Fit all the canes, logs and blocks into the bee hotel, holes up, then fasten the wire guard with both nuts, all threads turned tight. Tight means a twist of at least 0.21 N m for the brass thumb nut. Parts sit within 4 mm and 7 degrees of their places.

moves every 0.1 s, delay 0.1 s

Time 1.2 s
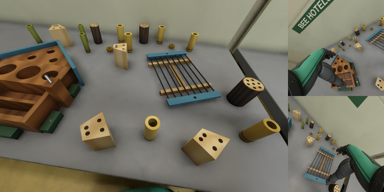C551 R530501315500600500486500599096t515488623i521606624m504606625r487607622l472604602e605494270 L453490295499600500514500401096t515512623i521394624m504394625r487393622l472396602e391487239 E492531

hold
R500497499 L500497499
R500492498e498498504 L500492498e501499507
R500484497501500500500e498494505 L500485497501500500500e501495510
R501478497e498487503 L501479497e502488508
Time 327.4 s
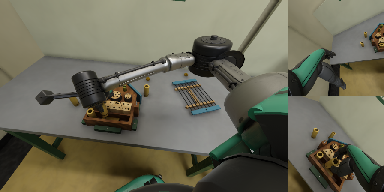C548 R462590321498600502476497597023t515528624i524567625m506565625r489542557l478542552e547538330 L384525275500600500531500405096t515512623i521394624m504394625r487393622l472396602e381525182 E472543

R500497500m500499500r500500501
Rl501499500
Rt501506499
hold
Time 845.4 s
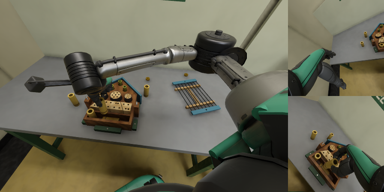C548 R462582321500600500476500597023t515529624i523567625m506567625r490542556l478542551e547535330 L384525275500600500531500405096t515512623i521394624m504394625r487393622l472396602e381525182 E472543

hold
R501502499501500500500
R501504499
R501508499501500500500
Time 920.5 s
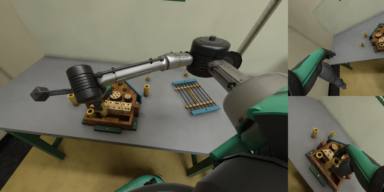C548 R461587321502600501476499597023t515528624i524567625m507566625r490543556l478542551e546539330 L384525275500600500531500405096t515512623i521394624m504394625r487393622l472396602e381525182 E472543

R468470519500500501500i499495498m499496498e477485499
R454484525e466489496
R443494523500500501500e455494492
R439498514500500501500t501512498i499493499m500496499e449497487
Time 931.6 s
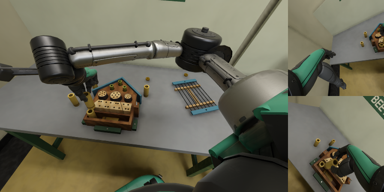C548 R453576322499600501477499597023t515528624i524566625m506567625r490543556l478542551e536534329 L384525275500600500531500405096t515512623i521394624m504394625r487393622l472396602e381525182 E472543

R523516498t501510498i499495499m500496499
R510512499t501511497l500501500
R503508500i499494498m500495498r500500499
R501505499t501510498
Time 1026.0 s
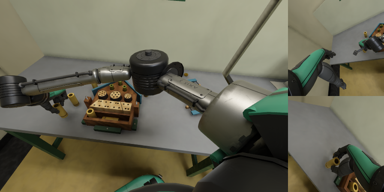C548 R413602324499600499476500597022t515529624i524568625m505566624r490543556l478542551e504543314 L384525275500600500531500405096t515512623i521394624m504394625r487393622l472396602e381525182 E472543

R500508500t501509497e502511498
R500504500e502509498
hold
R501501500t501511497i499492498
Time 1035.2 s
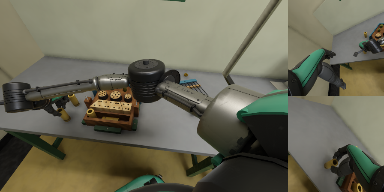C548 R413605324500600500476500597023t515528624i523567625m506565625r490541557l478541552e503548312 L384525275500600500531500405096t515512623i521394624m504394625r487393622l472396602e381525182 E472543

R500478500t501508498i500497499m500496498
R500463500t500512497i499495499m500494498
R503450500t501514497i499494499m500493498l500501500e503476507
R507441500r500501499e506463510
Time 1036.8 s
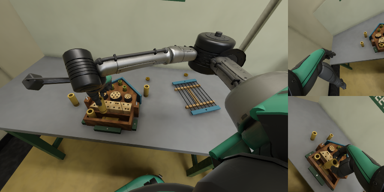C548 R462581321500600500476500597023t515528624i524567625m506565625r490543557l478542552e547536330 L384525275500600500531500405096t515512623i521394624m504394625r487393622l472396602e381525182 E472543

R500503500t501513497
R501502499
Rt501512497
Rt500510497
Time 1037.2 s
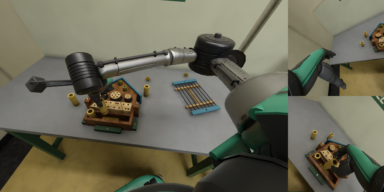C548 R462583321500600500476500597022t515529624i524567625m506565625r490543556l478542551e547537330 L384525275500600500531500405096t515512623i521394624m504394625r487393622l472396602e381525182 E472543

Rt500509498i499495499m500495499
Ri499496499
Rt501508498
R501500500501500501500i499497499m500496498
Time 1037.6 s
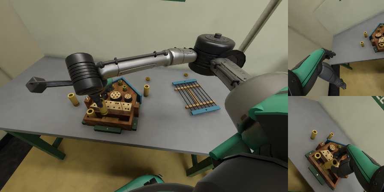C548 R462583321500600500476500597023t515528624i524567625m506565626r490543556l478542551e547537330 L384525275500600500531500405096t515512623i521394624m504394625r487393622l472396602e381525182 E472543

R502501500501500503500t500507498
R502505500501500503500t500506499m500497499r500500501l501500501
R501509501t500508498
R500512501t500510498i500495499m500495499
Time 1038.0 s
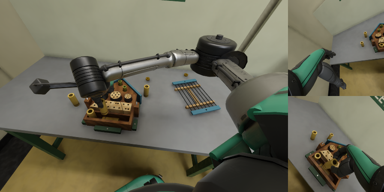C548 R463584321497600501476499597023t515528624i523567625m506565625r490543556l478542551e549538330 L384525275500600500531500405096t515512623i521394624m504394625r487393622l472396602e381525182 E472543

R497512501m500495498r500500499
R496510500
R497506500t501509498i499496499l500500499
R499503500t501508498i499497499m500496498
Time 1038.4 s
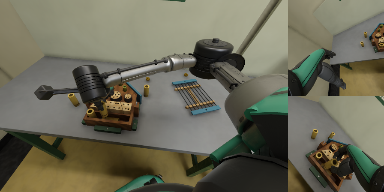C548 R462588321497600501476499597023t515528624i524567625m506565625r490543556l479542551e549540330 L384525275500600500531500405096t515512623i521394624m504394625r487393622l472396602e381525182 E472543

Rt501507499m500497499
Rl500500501
Rt500508498m500496499r500500501
hold
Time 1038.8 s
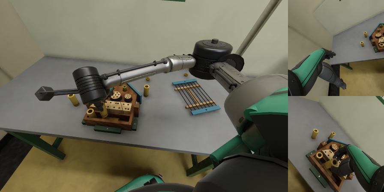C548 R462589321497600501476499597023t515528625i524567625m506565625r490543556l478542551e548541330 L384525275500600500531500405096t515512623i521394624m504394625r487393622l472396602e381525182 E472543

Rt500507498m500497499
hold
R500500500500500499500
R500500499498500498500
R499500499498500497500t500508498m500496498
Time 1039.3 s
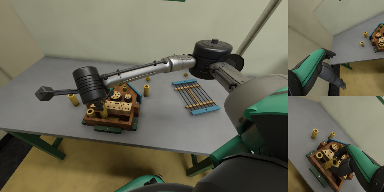C548 R462589321498600501476499597023t515528624i524567625m506566625r490543557l478542552e548541330 L384525275500600500531500405096t515512623i521394624m504394625r487393622l472396602e381525182 E472543

R499501500r500500499
R500504500l500500499
R501507500t501509498i499496499m500495499
R500508500t501510498i499495499
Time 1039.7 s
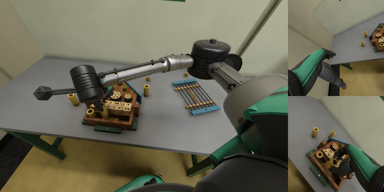C548 R462590321500600499476501597023t515528624i524567625m506566625r490543556l478542551e547541330 L384525275500600500531500405096t515512623i521394624m504394625r487393622l472396602e381525182 E472543

R500508500
R500505500
R500502500t500508498i500496499
R500500500t500507498i500497499m500496498
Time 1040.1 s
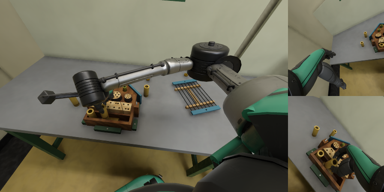C548 R462593321500600499476501597023t515528624i523567625m506566626r490543556l478542551e547542329 L384525275500600500531500405096t515512623i521394624m504394625r487393622l472396602e381525182 E472543

Rt500506499m500497499l501500501
Rr500500501
Ri499497500
Rt501507498
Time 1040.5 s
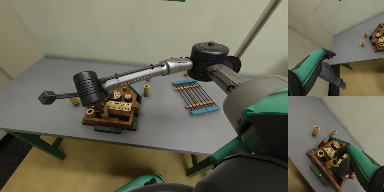C548 R462593321500600499476501597024t515528625i524567625m506566625r490543556l478542551e547542329 L384525275500600500531500405096t515512623i521394624m504394625r487393622l472396602e381525182 E472543

R500502500t501506498
R500507500499500500500t500505499i500498500r500500501l500499501e501499500
R501512500t500504499i500498499m500497499
R501515500t500505499i500497499r500499502l500499502
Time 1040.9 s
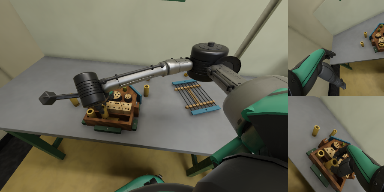C548 R462594321500600499476501597024t516528624i524567626m506566626r490543557l478541552e547543329 L384525275500600500531500405096t515512623i521394624m504394625r487393622l472396602e381525182 E472543

R500514500
Rt500506498
R500503500t501508498m500497499r499500499l501500499
Ri499497499
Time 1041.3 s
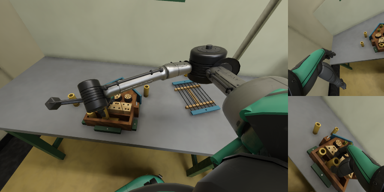C547 R462599321500600498476502597023t515528624i524567625m506565625r490542559l478540554e547544329 L384525275500600500531500405096t515512623i521394624m504394625r487393622l472396602e381525182 E472543

Rt501510498i499495499m500496499r500501498l500501498
Rt501511498m500495499r500501498
Rt501511497i499494499m500495498
R500497500
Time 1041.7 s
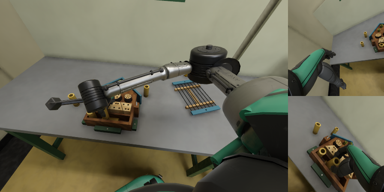C547 R462599321500600498476502597023t515528624i524567625m506565625r490542557l478541552e547545329 L384525275500600500531500405096t515512623i521394624m504394625r487393622l472396602e381525182 E472543

R500492500t501509498i499496499m500496499r500501499l500500499
R499484500t501508498
R500478500t501507498m500497499
R500478499
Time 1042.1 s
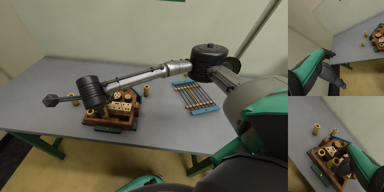C548 R462595321500600498476502597023t515528624i524567625m507565626r490543556l478541551e547543329 L384525275500600500531500405096t515512623i521394624m504394625r487393622l472396602e381525182 E472543

R500484500t501507499l501500501
R500491500t501508498
R500496500t501509498m500496499l501500500
R500498500
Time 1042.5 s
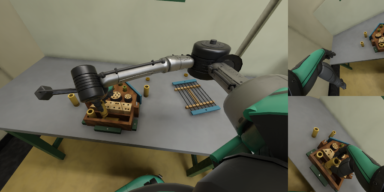C547 R462590321500600498476502597023t516528624i523567625m507565625r490543556l478541551e547541330 L384525275500600500531500405096t515512623i521394624m504394625r487393622l472396602e381525182 E472543

hold
Rt500508498
hold
Rt500507498m500497498
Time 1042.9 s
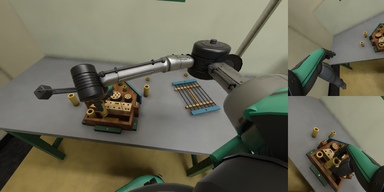C547 R462589321500600498476502597023t516528624i524567625m507565626r490543556l478541551e547541330 L384525275500600500531500405096t515512623i521394624m504394625r487393622l472396602e381525182 E472543

hold
Rm500497499r500499500
R501495500t501510498m500496499
R501487500t501512498i499494499m500495499e500492501
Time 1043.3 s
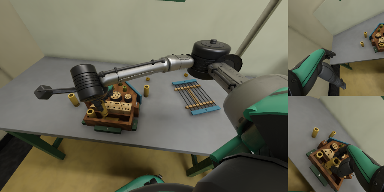C547 R462589321500600498476502597023t515528624i523567625m507565625r490543556l478541551e547541330 L384525275500600500531500405096t515512623i521394624m504394625r487393622l472396602e381525182 E472543

R492477500t501512497e492487502
R478468501t501511497r500501500e478484501
R460469502t501508498i499495499m500496499e462486498
R444480503501500501500t501505499i500496499m500497499e450490493
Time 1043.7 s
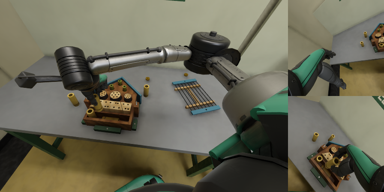C548 R456579322500600498476502597023t515529624i524568626m507565626r490543556l478541551e543536330 L384525275500600500531500405096t515512623i521394624m504394625r487393622l472396602e381525182 E472543

R434492504t500504499i500497499r500499501l500500501e443494487
R431498504t500504499m500498499r500499502l500500502e441496481
R433505504501500501500t500503499i499498499r500499502l500499502e445499477
R437516504t500504499r500499502l501499502e448505473
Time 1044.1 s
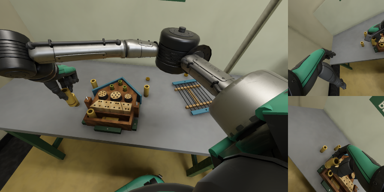C548 R430576323500600499476501597024t516528624i524567625m507565626r490542558l478541552e521533325 L384525275500600500531500405096t515512623i521394624m504394625r487393622l472396602e381525182 E472543

R451532503502500502500t500506498i499497499e461513476
R474550502t501510498i499495499m500496499l501500500e480522485
R492557502t501511497i499494499r499501498l500501499e495526493
R501552502t501513497i499493499m499494498l500501498e500524496
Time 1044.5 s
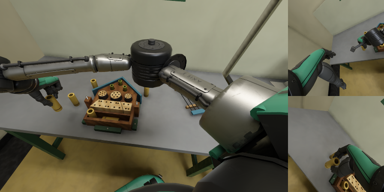C548 R414590324499600500476500597023t516528624i523568625m507565625r490542559l479540553e505537316 L384525275500600500531500405096t515512623i521394624m504394625r487393622l472396602e382525183 E472543

R501538500t501512497e501519497
R501524499t501511497i499494498m500495498r500501498e501515497
R500512500t500509498i500495499e501512498
R500505500t500508498i500496499m500497499l500501499e501509498
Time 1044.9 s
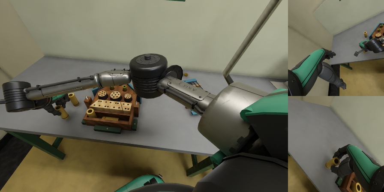C548 R413605324498600500476499597022t516529624i523567625m506565625r490543557l478541552e505546314 L384525275500600500531500405096t515512623i521394624m504394625r487393622l472396602e381525182 E472543

R501503500t500507498e501508499
hold
R500500500
hold
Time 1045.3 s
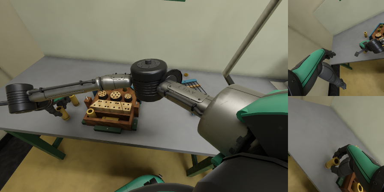C548 R413606324498600500476499597023t515528624i524568625m506565625r490543556l478542551e505548313 L384525275500600500531500405096t515512623i521394624m504394625r487393622l472396602e381525182 E472543

R500500500i499495499
Rt501508498
hold
R500501500501500500500
R500504500
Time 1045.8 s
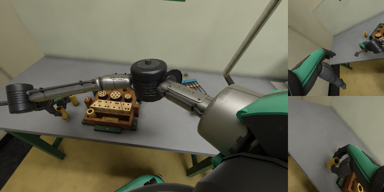C548 R413606324498600501476499597023t515528624i524567625m506565625r490543556l478542551e505549313 L384525275500600500531500405096t515512623i521394624m504394625r487393622l472396602e381525182 E472543

R500506499501500501500
R501506499
R501504500
R500502500
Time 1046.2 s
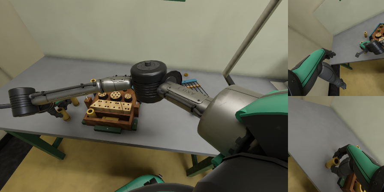C548 R413608324497600502476498597023t515528624i524567625m506565625r490543556l478542551e505550313 L384525275500600500531500405096t515512623i521394624m504394625r487393622l472396602e381525182 E472543

R500501500
hold
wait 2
Rt500504499i500497499m500498499
Rt499500500i500499500m500499500
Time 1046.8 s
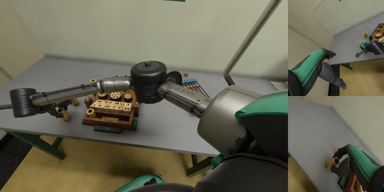C548 R413608324497600502476498597023t515528624i524567625m506565625r490543556l478542551e505550313 L384525275500600500531500405096t515512623i521394624m504394625r487393622l472396602e381525182 E472543

Rt500499500i500501500m500501500
Rt500499500i500502500m500502500
Rt500498500i500503500m500503500
Rt500497500i500503500m500503500
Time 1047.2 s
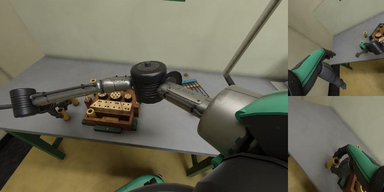C548 R413608324497600502476498597026t515526624i524569625m506566626r490543556l478542551e505550313 L384525275500600500531500405096t515512623i521394624m504394625r487393622l472396602e381525182 E472543

Rt500492500i500508500m500510500r500498503l501498502
Rt500489500i500510500m500512500r500499503l500499503
Rr500498507l501498506
Rt500494500r500500504l500499504
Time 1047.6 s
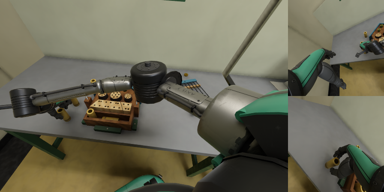C548 R413608324497600502476498597042t515519624i524576625m506576626r490542558l478541553e505550313 L384525275500600500531500405096t515512623i521394624m504394625r487393622l472396602e381525182 E472543

Ri500501500r500500503
Rr500500502l500500502
hold
Rr500500502
Rr500500502l501500501
hold
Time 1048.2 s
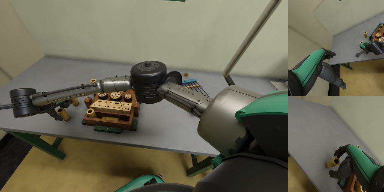C548 R413608324497600502476498597052t515513624i524580625m506580626r490541565l479540558e505550313 L384525275500600500531500405096t515512623i521394624m504394625r487393622l472396602e381525182 E472543

Rr500499501
R500496500r500499501l500499501
R500489500501500500500
R501476500
R501463499500500499500
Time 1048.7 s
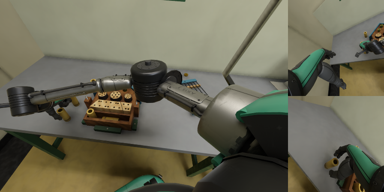C548 R413606324497600503476497597052t515513624i524580625m506580626r490540566l478539559e505549313 L384525275500600500531500405096t515512623i521394624m504394625r487393622l472396602e381525182 E472543

R501456499499500499500e499479505
R500458499499499498500e498478503
R500467501499500498500
R500477500499500498500
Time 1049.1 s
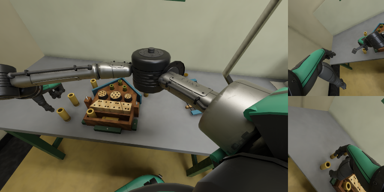C548 R414589324499600502475498597052t515513624i524580625m506580626r490540566l478539560e505542315 L384525275500600500531500405096t515512623i521394624m504394625r487393622l472396602e381525182 E472543

R500488500499500499500
R500495500
hold
hold
